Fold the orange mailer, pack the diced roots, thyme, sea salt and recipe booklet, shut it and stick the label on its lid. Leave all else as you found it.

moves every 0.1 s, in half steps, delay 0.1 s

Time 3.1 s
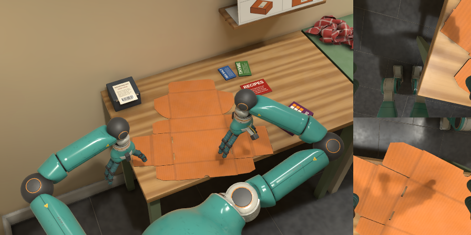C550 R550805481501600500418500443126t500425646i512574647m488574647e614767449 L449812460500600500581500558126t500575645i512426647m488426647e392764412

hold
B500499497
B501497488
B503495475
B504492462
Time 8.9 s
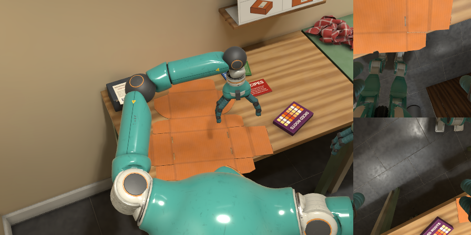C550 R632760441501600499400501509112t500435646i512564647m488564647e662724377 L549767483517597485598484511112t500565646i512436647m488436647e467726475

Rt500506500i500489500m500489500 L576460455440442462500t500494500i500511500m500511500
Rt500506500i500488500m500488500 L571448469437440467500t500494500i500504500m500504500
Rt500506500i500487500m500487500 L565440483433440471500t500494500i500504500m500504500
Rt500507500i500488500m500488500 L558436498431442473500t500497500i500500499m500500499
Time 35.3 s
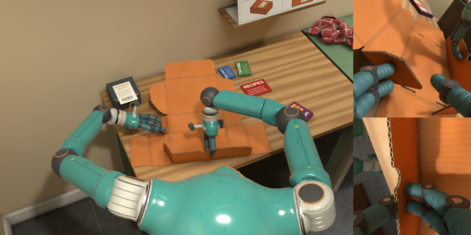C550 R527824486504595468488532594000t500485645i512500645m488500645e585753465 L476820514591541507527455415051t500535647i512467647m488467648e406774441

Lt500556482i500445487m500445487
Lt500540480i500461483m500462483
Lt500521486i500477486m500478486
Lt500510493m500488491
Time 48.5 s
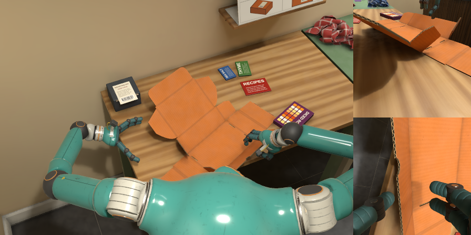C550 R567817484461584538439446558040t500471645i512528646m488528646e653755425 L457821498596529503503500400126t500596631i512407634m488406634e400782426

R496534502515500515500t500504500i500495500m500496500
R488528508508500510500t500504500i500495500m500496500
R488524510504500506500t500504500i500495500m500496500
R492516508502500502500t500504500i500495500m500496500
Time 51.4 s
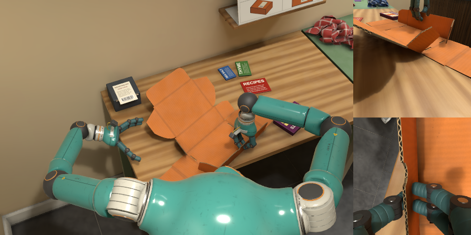C550 R558824492508599491429512569000t500491645i512506646m488506645e615755458 L458821498596529503503500400126t500591635i512410636m488410636e400782426

R486500497485498483500t500522487m500485493
R484500495
R476502491
R466502489500504500500
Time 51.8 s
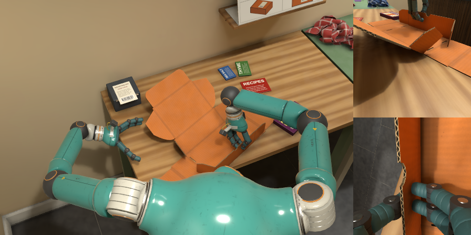C550 R556823492524594477432533565000t500491645i512506646m488506645e601755462 L458821498596529503503500400126t500591635i512410636m488410636e400782426

R462500490500510500500
R462500490500516500500
R461500488500524500500
R461500488500530500500
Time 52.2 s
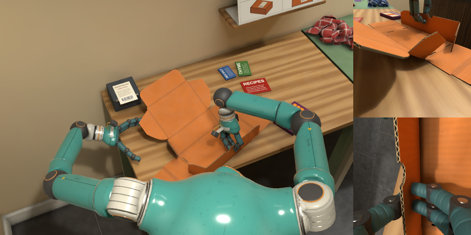C550 R548823490522595476436533570000t500491645i512506646m488506645e596756463 L458821498596529503503500400126t500591635i512410636m488410636e400782426

R466500489500532500500t500523487m500486494e482502501
R470502491500532500500e486500501
R472500491500532500500 L502500502498500500500
R474502491498532500500 L515500515486494503500
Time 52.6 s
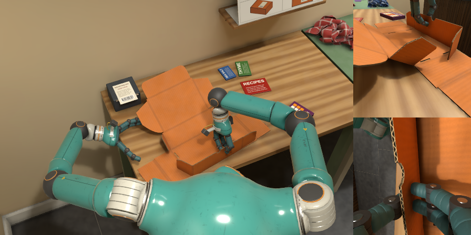C550 R540823487516595472454532583000t500491645i512505645m488506645e592756464 L458821498596529503503500400126t500591635i512410636m488410636e400782426

R474500491498530500500 L531496531470486505500
R476500493500528500500 L548492548456480508500
R476500493500526500500 L557490560448474510500
R480500493498522500500 L552490556452476508500
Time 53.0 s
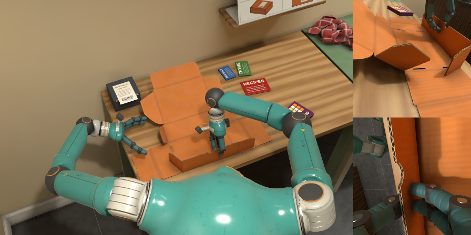C550 R534823486509595469474532591000t500491645i512505645m488506645e590758463 L464821504594533505512481403126t500591635i512410636m488410636e402781430

R482500495498518500500 L542492542460480508500
R486500495500512502500 L525496525476486505500
R490502496500508502500
R496508498
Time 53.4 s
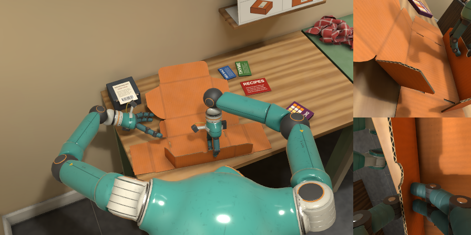C550 R530823485505595468486532594000t500491645i512505645m488506645e589759463 L473819514591540508527455415126t500591635i512410636m488410636e406778438

R498512498
R500512500
hold
hold
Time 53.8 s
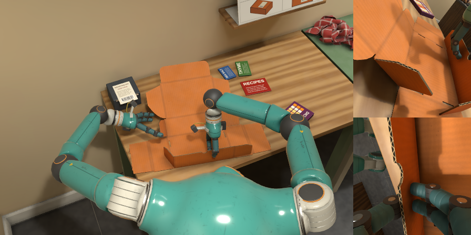C550 R529824484504595468487532594000t500491645i512505645m488506645e589759463 L473819514591540508528455415126t500591635i512410636m488410636e406778438

hold
hold
Rt500524486i500485493m500487495
L500498502
L500496502
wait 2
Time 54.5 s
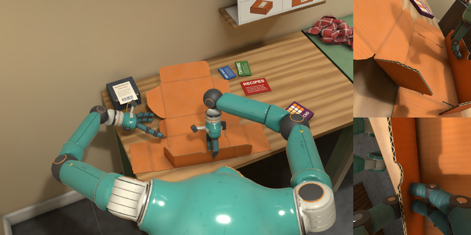C550 R529824484504595468487532594000t500491645i512505645m488506645e589760463 L473819514591540508528455415126t500591635i512410636m488410636e406778438

hold
R500512498500494500500 L531506483498492500500
R500512498500490500500 L563512467498486500500e481504469
L575510479500490500500e496506488
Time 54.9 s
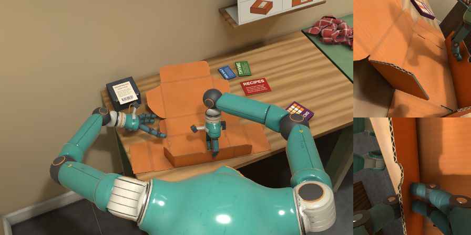C550 R529824484505595469485532594000t500491645i512505645m488505645e589760463 L478820511591541511531455416126t500591635i512410636m488410636e405778436

L570502505e517508515
L557498514e521508523
L540492510e513502517
Rt500524485i500484492m500489495 L524488491508504498500
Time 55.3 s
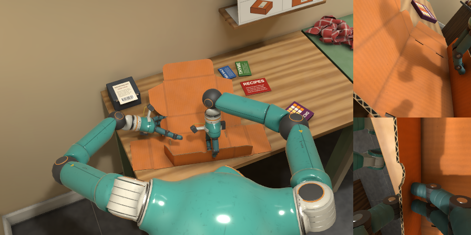C550 R529824485505595469483532593000t500490645i512505645m488505645e588759463 L491820511590541515534455417126t500591635i512408635m488410636e406779437

L509480478518508497500i500503502
L501486466522510497500i500504503
Rt500525485m500490496 L502496460522510495500i500505503
L502502458520508493500i500506504
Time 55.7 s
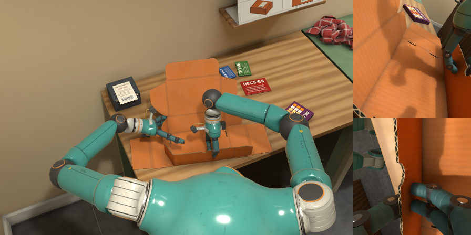C550 R529824485505595469484531593000t500490645i512505645m488505645e589759463 L492818506592537515529464411126t500591635i512407634m488410636e404780434

L504504460518508493500
L502506464518508493500i500506504
L503510468518508493500
L503516474520508497500m500503502
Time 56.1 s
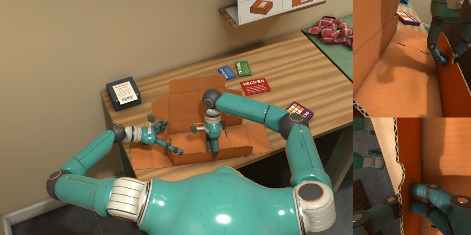C550 R529824485505595469484532593000t500490645i512505645m488505645e589759463 L492818499594531516524476406126t500591635i512410636m488407635e402785426

L503520482524506501500m500504502
L501522488524506503500m500505503e503514488
L502520492520508503500m500506503e506510494
L500518494516508503500m500505503
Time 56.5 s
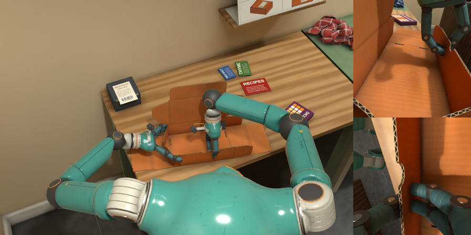C550 R529824484505595469483532593000t500490645i512505645m488505645e589759463 L492822496594529518521492403126t500591635i512409635m488408635e403789421

L502512494514508503500m500505503
L502510494i500506504m500504503
Li500507504m500504503
hold
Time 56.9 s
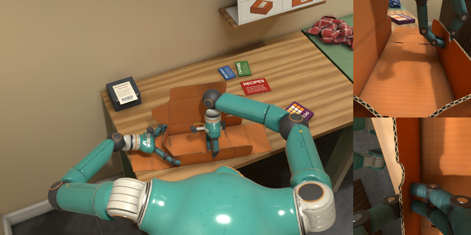C550 R529824484505595469483532593000t500490645i512505645m488505645e588759463 L491824496594529518518501402126t500591635i512408635m488410636e403790421

Rm500491497 Li500508505
Lt500498502i500503502m500501501
Lt500490507i500501501m500499500
Lt500490507i500501500
L504502496t500489507i500499500
Lt500501499i500503502m500506503
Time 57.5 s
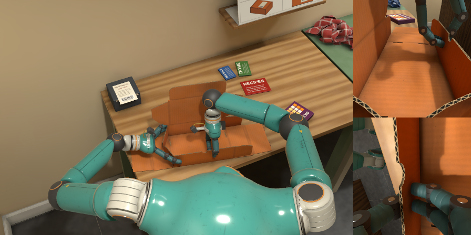C550 R529824484505595469483532593000t500490645i512505645m488505645e588759463 L491824495594529517518500402126t500584640i512407634m488407635e403790421

Lt500499500i500506504m500509505
Lt500500499i500508505
Lt500499501m500507504
hold
Lt500498501i500505503m500505503
hold
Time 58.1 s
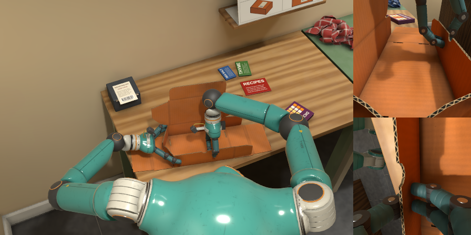C550 R529824484506595469483532593000t500490645i512505645m488505645e588759463 L491824496594529517518501402126t500585639i512408635m488410636e404790421

hold
R500510498514500501500
R502508496528500505500 Lt500499501
R502506494536498508500
R502506496534498509500
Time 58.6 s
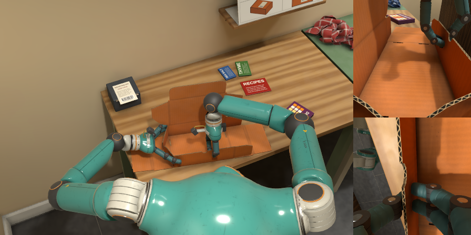C550 R529824484504598482483518597000t500491644i512505645m488505645e592759463 L491824495594529517518500402126t500585639i512408635m488410636e404790421

R500506498520500505500
R500506500
hold
hold
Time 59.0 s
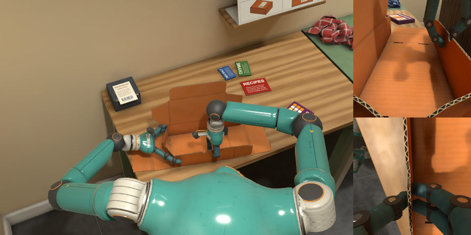C550 R529824484501600495482506598000t500492644i512506646m488506646e598758462 L491824495594529517518500402126t500585639i512408635m488410636e403790421

hold
hold
hold
hold
hold
hold
hold
Li500505503
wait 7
R504504498504498510500t500513494i500491496m500495498
R508502494509500520500t500499500i500499500m500499500e552506490
R514502493505500522500t500498500i500501500m500501500e555506486
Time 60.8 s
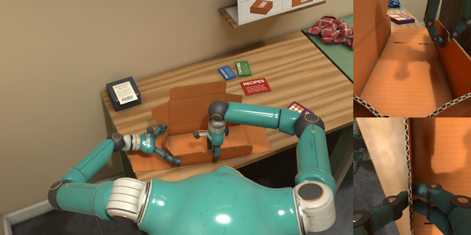C550 R530824484496600497482503598000t500491644i512506646m488506646e600758462 L491824495594529517518500402126t500585639i512409635m488410636e404790421

R522502499499500520500t500497500i500502500m500503500
R548502510493498532500t500497500i500504500m500504500
R579508519490498548500t500492500i500510500m500510500 Lt500497502
R605508530487500563500t500483500i500518500m500518500 Lt500495503
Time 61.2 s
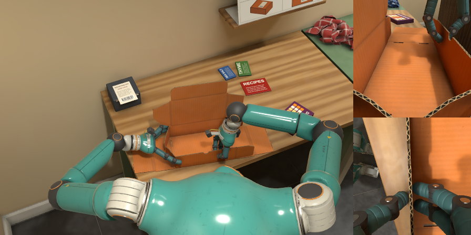C550 R536824484475597495482500598004t500487644i512509646m488509646e614761457 L492824495594529517517500401126t500585639i512411636m488413638e404790421

R614508537485500571500t500476501i500524501m500524501 Lt500494503i500503502m500503502
R604508546487500567500t500480501i500522501m500522501 Lt500493503i500504502m500504502
R582510547490500556500i500515500m500515500 Lt500493503i500505503m500506503
R548508542494500542500t500494500 Lt500493503i500506503
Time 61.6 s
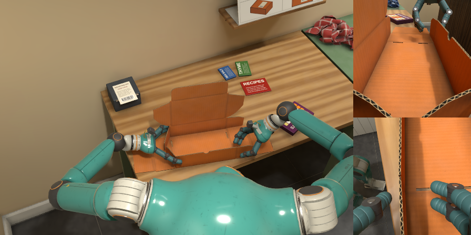C550 R558825491434574487482500598051t500465645i512533647m488533647e637771438 L492824495594529516517500401126t500583640i512412637m488413638e404790421

R513506533495500524500 Lt500493504m500507504
R495504532496500510500 Lt500492504i500506504
R491502530 Lt500491504m500508504
R489502526 Lt500490504i500506503
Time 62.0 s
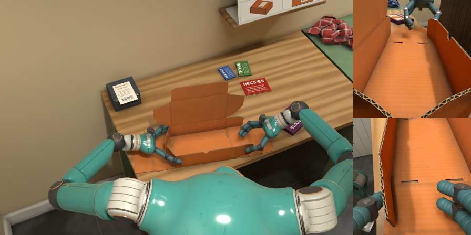C550 R561826499422561485482500598060t500460645i512538647m488538646e633777438 L492824495594529517517500401126t500583641i512413637m488413638e404790421

R489500522
R493500514t500502500
Rt500503500
hold
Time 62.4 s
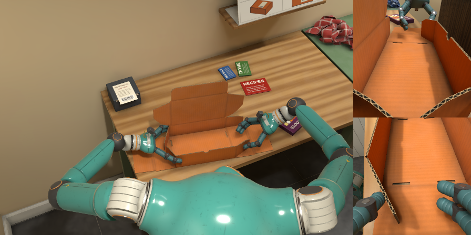C550 R560826503423562485482500598062t500459645i512538647m488538646e629777442 L492824495594529517518500402126t500581641i512413637m488413638e403790421

hold
R500500502t500503500
R497500512500498500500t500504500 Li500507504m500509505
R489500522
R479502525
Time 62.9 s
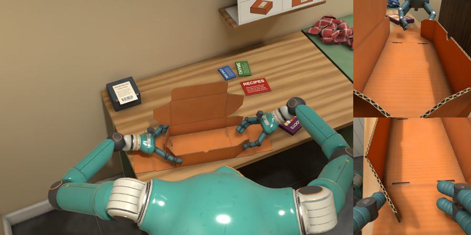C550 R560826503423562485481500598061t500460646i512538647m488538646e628777443 L492824495594529517518500402126t500580641i512413637m488413638e403790421

R467500521
R451500514t500505500
R448502512
R495500518502500496500
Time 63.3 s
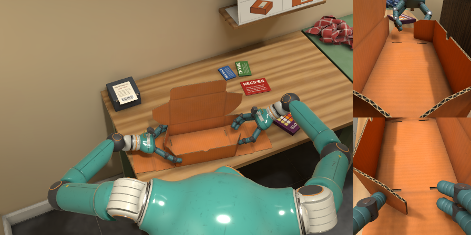C550 R554826508423562484480500598060t500460646i512538647m488538646e621777447 L491824496594529518519500402126t500580641i512412637m488412638e403790420

R549498528504500492500e501476512
R586500538503502488500t500501499e501466516
R590500548503502486500t500498500e481464525
R562500549t500497500e449468536
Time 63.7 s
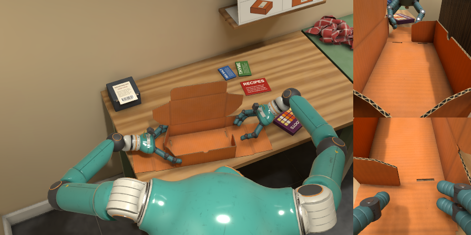C550 R561826513426566485480500598056t500464646i512538647m488538646e619773450 L492824495594529517518500402126t500581641i512412637m488412638e403790420

R524502541500500496500e426474541
R491502530e419478535
R473502521e425482527
R462502506
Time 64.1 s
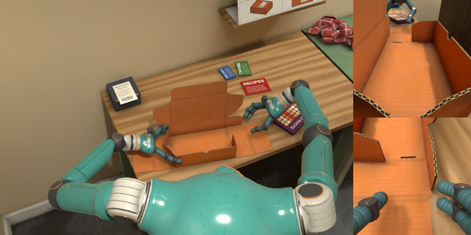C550 R569825522429569486481500598059t500461646i512538647m488538646e605767458 L492824495594529517518500402126t500581641i512412637m488413638e403790421

R454500494
R459500484500500500500
R479500471500500504500
R496502462498500508500
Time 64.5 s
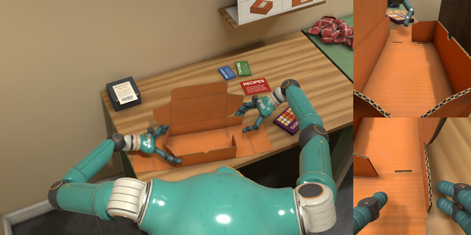C550 R560826522429569486480500598059t500461646i512538647m488538646e606768457 L492824495594529517518500402126t500581641i512412637m488413638e403790421

R506500462498500510500
R505500468498500508500
R503500482
Lt500490505i500505503
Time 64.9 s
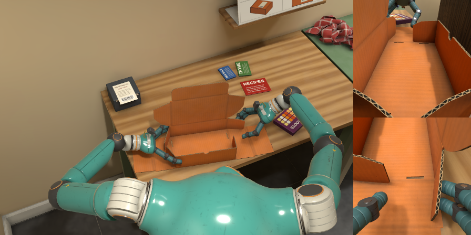C550 R560826514426566486481500598060t500461646i512540647m488538646e617773451 L492824495594529516517500401126t500582640i512414638m488414639e403790421

Ri500497500
hold
R500500494500500502500i500496500
R499502478498504506500 Lm500507503
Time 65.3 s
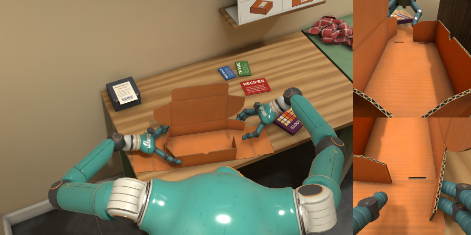C550 R560826513425565485481500598060t500461646i512540647m488538646e618774450 L492824495594529516516500401126t500583640i512413638m488414639e404790421

R496502462498506508500i500495500
R488502460498502506500e539512470
R475500465i500494500
R459500468 Lt500488506i500503502m500506503
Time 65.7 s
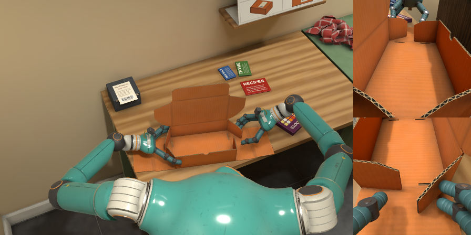C550 R558826507422562487483500599060t500461646i512540647m488538646e625777445 L492824495594529515516500401126t500583640i512414638m488414639e404790421

R459500470i500494499
R491500480
R522500491i500493500
R546494502
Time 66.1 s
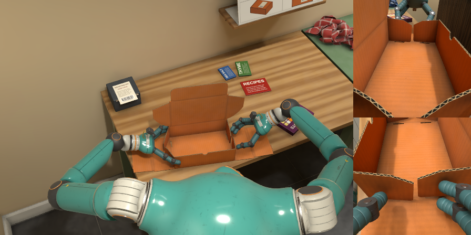C550 R554826502422562487484500599059t500461646i512538646m488538646e628778442 L491824495594529516516500401126t500583640i512412638m488414639e403790421

R558490502500500500500i500499500
R557488486500508504500i500503500
R555490468500514510500i500504500
R564490453499518514500e571500425
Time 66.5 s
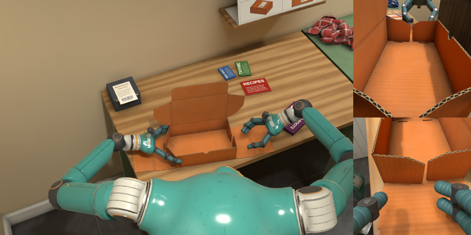C550 R565823500421560490487499599058t500461646i512535646m488538646e634777438 L492824495594529516517500401126t500582641i512412637m488413638e404790421

R572488447499520516500 L500500500
R564488453499518514500
R547492464498514510500
R523496483
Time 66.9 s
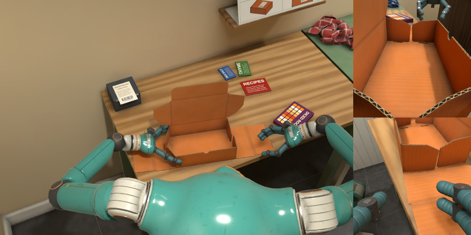C550 R578821489414552501501499600059t500461646i512537646m488538646e648777420 L492824495594529516517500401126t500582641i512411637m488413638e404790421

hold
hold
hold
hold
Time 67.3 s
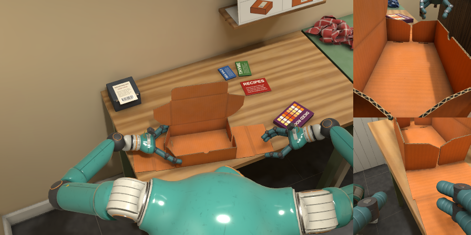C550 R580820488414551502503500600059t500461646i512537646m488538646e650776416 L492824495594529516517500401126t500582641i512411637m488413638e404790421

B498496504
B494489510
B491482517
R504500496500500502500 Li500507503m500509505 B488476522
B485471526
